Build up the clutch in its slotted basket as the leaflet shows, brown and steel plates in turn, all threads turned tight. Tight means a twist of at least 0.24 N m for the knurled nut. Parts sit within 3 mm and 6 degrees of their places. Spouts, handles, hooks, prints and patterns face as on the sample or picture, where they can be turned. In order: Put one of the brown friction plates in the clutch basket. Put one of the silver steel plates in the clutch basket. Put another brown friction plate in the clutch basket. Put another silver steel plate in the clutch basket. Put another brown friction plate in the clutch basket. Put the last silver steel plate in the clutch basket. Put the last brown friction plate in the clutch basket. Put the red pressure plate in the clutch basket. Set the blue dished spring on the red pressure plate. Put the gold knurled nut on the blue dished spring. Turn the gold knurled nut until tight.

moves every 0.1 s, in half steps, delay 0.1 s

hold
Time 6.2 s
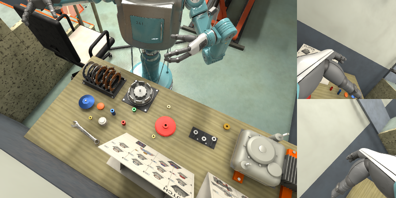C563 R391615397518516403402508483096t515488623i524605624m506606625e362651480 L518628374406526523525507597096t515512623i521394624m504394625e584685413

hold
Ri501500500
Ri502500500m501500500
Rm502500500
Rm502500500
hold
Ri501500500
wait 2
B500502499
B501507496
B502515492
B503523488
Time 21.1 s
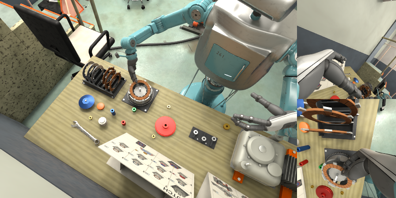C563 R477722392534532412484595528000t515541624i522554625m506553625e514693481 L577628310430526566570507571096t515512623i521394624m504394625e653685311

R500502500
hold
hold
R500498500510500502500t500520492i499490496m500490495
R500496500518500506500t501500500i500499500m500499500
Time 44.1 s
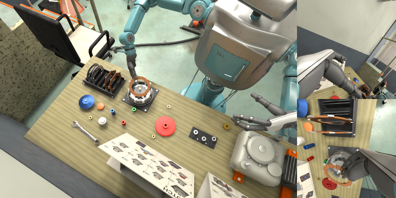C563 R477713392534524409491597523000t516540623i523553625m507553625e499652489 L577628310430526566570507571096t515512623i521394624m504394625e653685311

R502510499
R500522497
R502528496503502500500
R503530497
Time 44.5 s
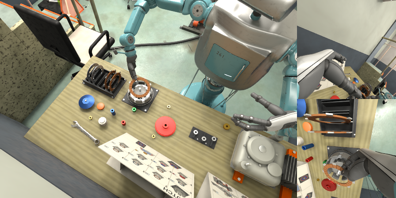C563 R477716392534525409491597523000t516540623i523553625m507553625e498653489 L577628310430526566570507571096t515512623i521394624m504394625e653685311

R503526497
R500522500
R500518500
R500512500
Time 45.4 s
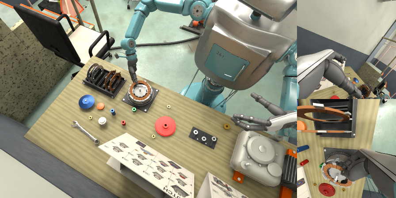C563 R477723392533526409491597524000t516540623i523553625m507552625e498658487 L577628310430526566570507571096t515512623i521394624m504394625e653685311

hold
R500496500511500504500t502519492i498490496m499490495
R500492500521500506500t500501500i500499500m500499500
R500490500528500508500t500499500i500501500m500501500
R500492503532500510500t500499500i499501500m499501500
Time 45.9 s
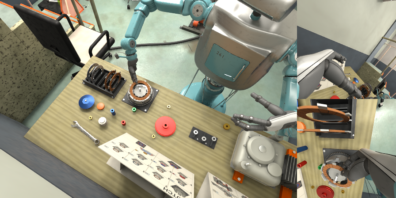C563 R477722392533533411489594531000t516539623i524554625m507553625e498657487 L577628310430526566570507571096t515512623i521394624m504394625e653685311

R498492504533500511500t500499499i499502499m500502499
R498492507533500511500t500498499i500502499m500502499
R498492507535500510500t500491500i500510500m500510499
R498492507533500508500t500490501i501511501m500512500
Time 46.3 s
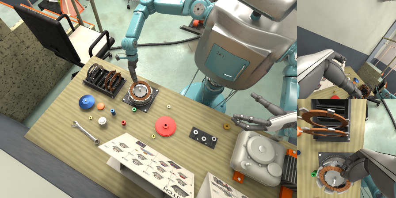C563 R477721393529555422482584552004t516537623i523556624m507556625e496659483 L577628310430526566570507571096t515512623i521394624m504394625e653685311

R497494505532500510500
R497496505528500508500t499496501m499504501
R498496504518500506500
R500498503510500502500
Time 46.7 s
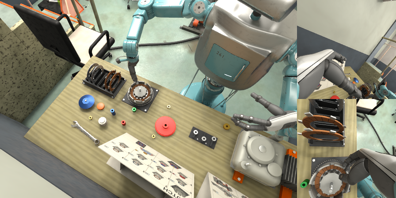C563 R476721395525573437477568569024t516528624i524566625m507567625e494663476 L577628310430526566570507571096t515512623i521394624m504394625e653685311

hold
R500500500
hold
hold
R494492502501498504500t500507500i500495500m500494500
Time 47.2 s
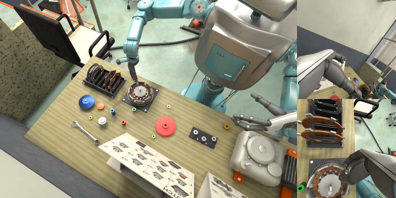C563 R476720395524576440476565572025t515527625i524567625m506567626e493663474 L577628310430526566570507571096t515512623i521394624m504394625e653685311

R485484505502496506500
R472468511505492509500i500495500m500494500
R458454515506488513500t501504499m500498499
R444440521507486518500t501510497i499495499m500495498
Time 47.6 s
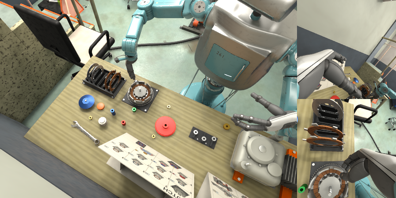C563 R472716397522579443470562573013t515533624i524562625m506561626e493662474 L577628310430526566570507571096t515512623i521394624m504394625e653685311

R436432523510484521500t500500501i500499500m500499500
R430432526510480523500t500497501
R427440525510480523500
R424452528511480525500t500498500
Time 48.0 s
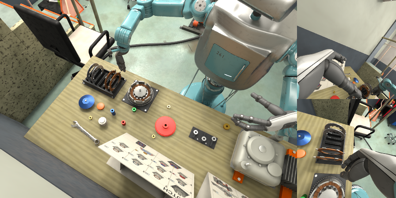C563 R458702402517585450451551571010t515535625i524560625m506559625e492658474 L577628310430526566570507571096t515512623i521394624m504394625e653685311

R421462528512480526500
R420470529512478526500
R418476530511478528500
R418486530511478528500
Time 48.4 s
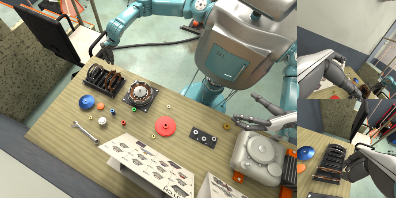C563 R440694409508591459433535565011t515534624i524560625m506560625e491655473 L577628310430526566570507571096t515512623i521394624m504394625e653685311

R418496530512478529500e501490507
R418512530512478529500
R418522530511480528500
R428528527510482523500
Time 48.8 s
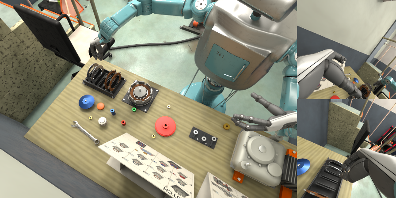C563 R423695415495594467418515555011t515534624i524560625m506560625e492654474 L577628310430526566570507571096t515512623i521394624m504394625e653686311

R442528521507484520500
R461522513505488515500
R477514507503494510500
R490506503
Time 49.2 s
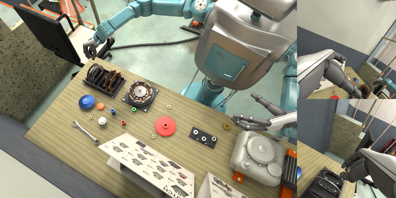C563 R411700419486595471412502547011t515534624i524560625m506560625e492656474 L577628310430526566570507571096t515512623i521394624m504394625e653685311

R496502501500498503500
hold
R498500501500500500500
hold
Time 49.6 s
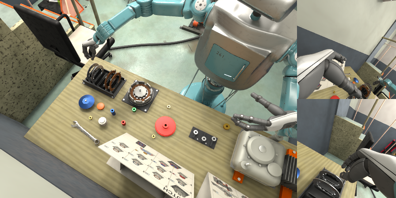C563 R410700420485595471411500546011t515534624i524560625m506560625e492656474 L577628310430526566570507571096t515512623i521394624m504394625e653685311

hold
hold
R500508497
R500516494501500502500
R501530492501502504500
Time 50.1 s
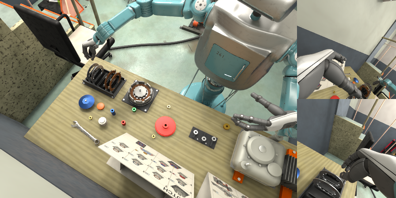C563 R410701419485595471411500546011t515534624i524560625m506560625e492656474 L577628310430526566570507571096t515512623i521394624m504394625e653685311

R502538490501502504500
R501542489503500503500
R498540488503500503500
R497534490
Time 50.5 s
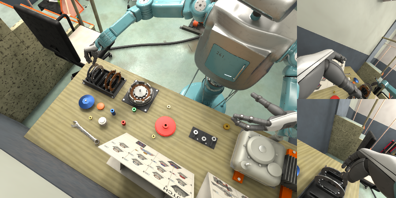C563 R410709417482595473412497546011t515534624i524560625m506560625e492659472 L577628310430526566570507571096t515512623i521394624m504394625e653685311

R496526493t500503500i500497500m500497500
R496518495t500505500i500495500m500495500
R497512497t500505500i500495500m500495500
R499506498t500505500i500494500m500495500
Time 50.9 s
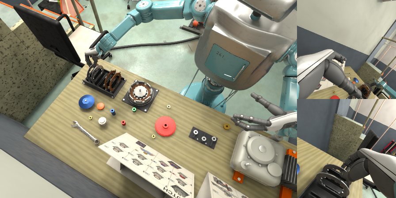C563 R409714416481595473412496547005t515537625i524557626m506556626e492662470 L577628310430526566570507571096t515512623i521394624m504394625e653685311

Rt500505500i500494500m500495500
Rt500501500i500498500m500499500
R500502500t501516494i498493497m500493496
Rt504531484i496487492m499487491
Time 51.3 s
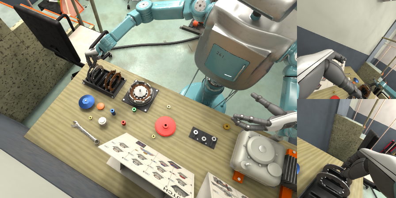C563 R409714416481594473412496547000t515539625i524553626m506553626e492662469 L577628310430526566570507571096t515512623i521394624m504394625e653685311

Rt505539476i495481490m498482488
Rt505537477
R500494500t505537478i495480490m497481488
R500488500i496479489
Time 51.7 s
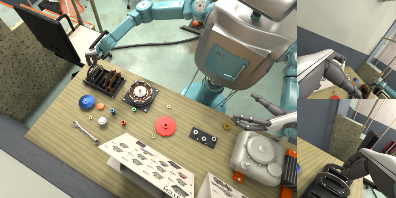C563 R409715416481595473412496547000t515542623i522553625m507553625e492662469 L577628310430526566570507571096t515512623i521394624m504394625e653685311

R500474500
R500458500498500501500
R501438502494500502500i494480490
R501420502490500506500
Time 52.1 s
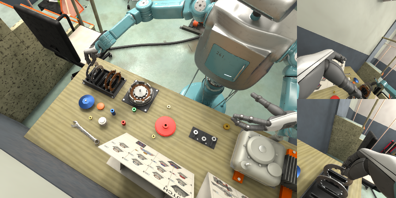C563 R409708416481594472412496547000t515542624i524552625m507553625e491661470 L576628310430526566570507571096t515512623i521394624m504394625e653685311

R503408503483500511500
R504400505476500515500
R510400502472500513500
R516410497472502508500
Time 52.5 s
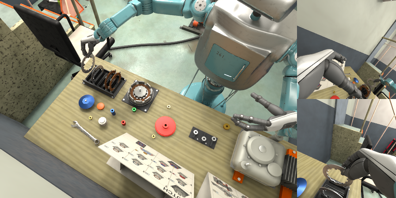C563 R409688416473588460412495548000t515542624i525552625m507553625e493655477 L576628310430526566570507571096t515512623i521394624m504394625e653685311

R529428491476504497500
R541448486479504484500
R551462483479504473500e501482504
R557470480481504466500e499486498
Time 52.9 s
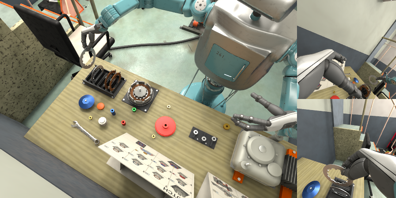C563 R416674413476581446414508550000t515542624i525552625m507553625e495650483 L577628310430526566570507571096t515512623i521394624m504394625e653685311

R558478479481504466500e499490498
R560490478483504465500
R560502478483504465500
R561516479483504465500
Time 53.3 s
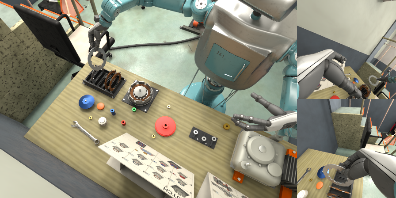C563 R430671409494577436421536550000t515542624i525552625m507553625e494648483 L576628310430526566570507571096t515512623i521394624m504394625e653685311

R560528481481504466500
R560534481480504464500
R560538481482504463500
R561538479483504465500
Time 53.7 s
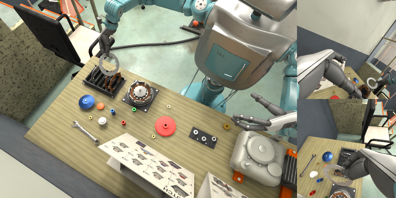C563 R443676404511567427435561546000t515542624i525552625m507553625e496647485 L577628310430526566570507571096t515512623i521394624m504394625e653685311

R560544478481504466500
R558552479481504466500
R558564482481504466500
R560576481481504466500
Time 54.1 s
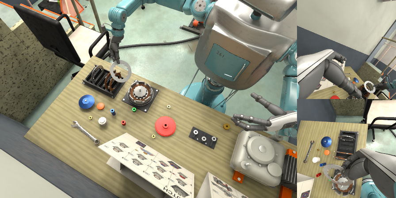C563 R457686399523553418455580539000t515542624i525552625m507553625e498646489 L577628310430526566570507571096t515512623i521394624m504394625e653685311

R558586479483504467500
R558592479484504466500
R555590482484504469500t507537478
R549580484485504473500
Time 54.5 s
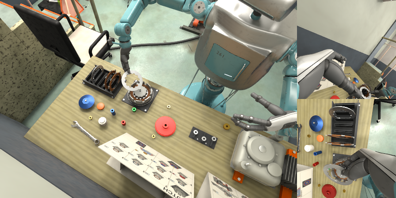C563 R469704395532536412477593529000t515542624i525552625m507553625e499647490 L577628310430526566570507571096t515512623i521394624m504394625e653685311

R538562489490502479500
R523540493494502487500
R512520495496500493500
R506508498497500497500
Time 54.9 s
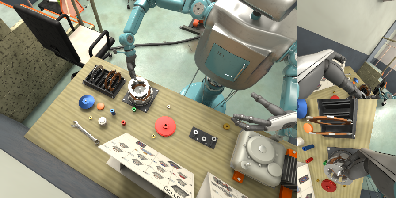C563 R476715392534525409490597523000t516542624i525552625m507553625e498652489 L576628310430526566570507571096t515512623i521394624m504394625e653685311

R503502497499500498500
hold
R500500500
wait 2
R502504499503500500500
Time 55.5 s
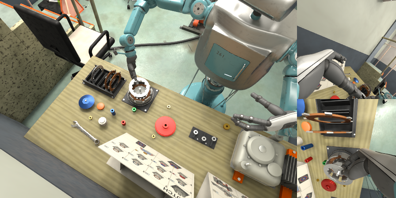C563 R477716392534524409491597523000t516542624i525552625m507553625e498653488 L577628310430526566570507571096t515512623i521394624m504394625e653685311

R502510496504500499500
R502516493507500499500
R500520494509500498500
R500520497
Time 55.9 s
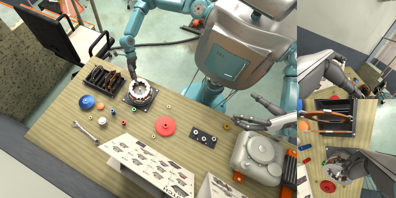C563 R477718391534527410492596526000t516542624i525552625m507553625e497654487 L577628310430526566570507571096t515512623i521394624m504394625e653685311

R502518499503500500500
R501514502
R500510500
hold
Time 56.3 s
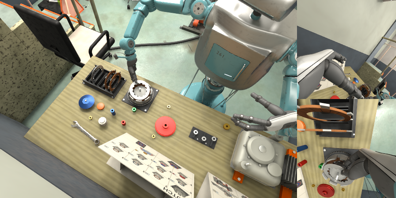C563 R477722391534530411492595529000t516542624i525552625m507553625e497657485 L577628310430526566570507571096t515512623i521394624m504394625e653685311

hold
hold
R500498500
R503496500
R503496497503502500500
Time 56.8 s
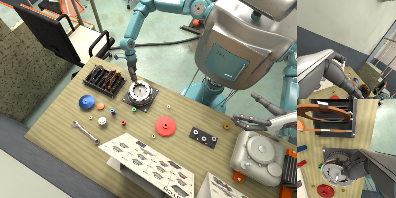C563 R477722391534530411492595529000t516542624i525552625m507553625e497657485 L577628310430526566570507571096t515512623i521394624m504394625e653685311

R503496497504502502500
R502500499
R501504502
hold
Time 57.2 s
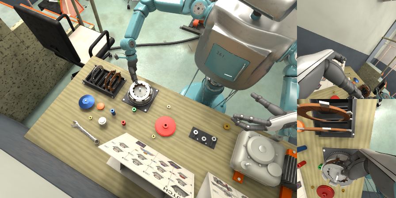C563 R478722391533532411491595531000t516542624i525552625m507553625e497656485 L577628310430526566570507571096t515512623i521394624m504394625e653685311

R502502499
hold
hold
hold
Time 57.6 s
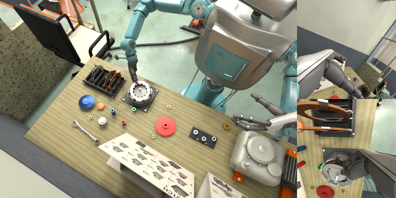C563 R478723391533532411492595531000t516542624i525552625m507553625e497657485 L577628310430526566570507571096t515512623i521394624m504394625e653685311

R501498502510500502500t505529485i495485493m498485492
R501496502520500504500t501510496i498495498m499495497
R498492501525500508500t500499500i500501500m500501500
R497492503529500509500t500499500i500501500e490496482
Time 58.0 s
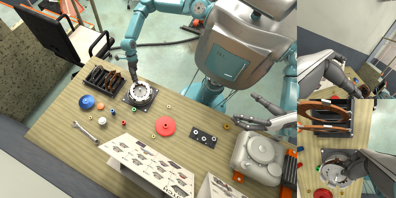C563 R478722391533540415489591539000t516541624i525553625m507553625e496657484 L577628310430526566570507571096t515512623i521394624m504394625e653685311

R498492507529500509500t500499500i500502500m500501500
R496490511529500509500t500499500i500502500m500502500
R498492513531500508500t500495499i500506499m500505499
R496492511531500508500t500489500i499512499m500512499
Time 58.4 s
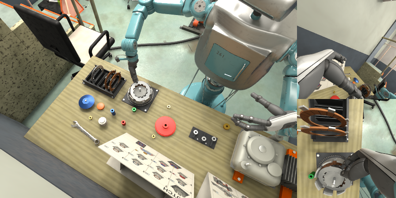C563 R477721393529560425483580558003t516539624i525556625m507557626e495657480 L577628310430526566570507571096t515512623i521394624m504394625e653685311

R497494508529500509500t500489500i499511500m499513499
R495496510526500509500i499507501m499508500
R498496507518500506500m500501501
Rt499499500
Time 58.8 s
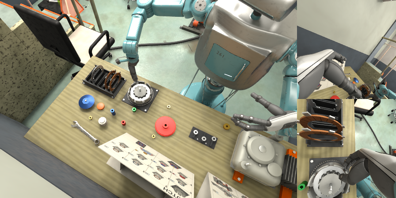C563 R476721395524575439479566572026t516528624i524567625m506569625e493658475 L577628310430526566570507571096t515512623i521394624m504394625e653685311

R500500500503500500500
R500500500
hold
hold
R496494501500498503500t500504501i500494500m500494500
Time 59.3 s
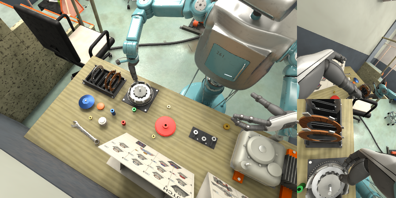C563 R476720396524577440478564574025t515527624i524567626m507567626e492659474 L577628310430526566570507571096t515512623i521394624m504394625e653685311

R488486502502494506500
R478474505506490513500t500504500i500494499m500494499
R470462508508484519500t500503499m500498499
R461450510510480523500t501511497i499494498m499495498
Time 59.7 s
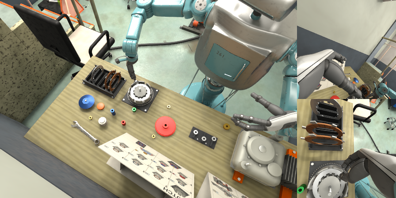C563 R473717397522580444470560574015t515531625i524561625m507561625e492658474 L577628310430526566570507571096t515512623i521394624m504394625e653685311

R455446509512476526500t500502500i499500500m500499500
R452444509512476529500t501507498i499498499m500497499
R454446508512476529500t501512496i499495499m500494498
R455456509512476529500t500499500i500501500m500500501
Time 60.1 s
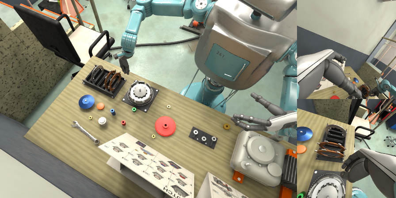C563 R463705399514587453447546571005t516538623i523558624m506558624e491655473 L577628310430526566570507571096t515512623i521394624m504394625e653685311

R455466509512476529500t500502500i501500500m500499500
R455480512512476529500t499491503i501504502m500505502
R454488511512476529500
R454496511512476529500i500502501
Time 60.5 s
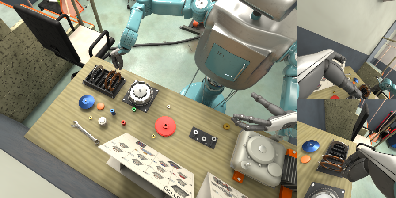C563 R453699401502593463427527563006t516538623i524559625m506558625e491653473 L577628310430526566570507571096t515512623i521394624m504394625e653685311

R455498509511476528500
R461498510511478525500
R467498510510482523500
R477500507506488516500
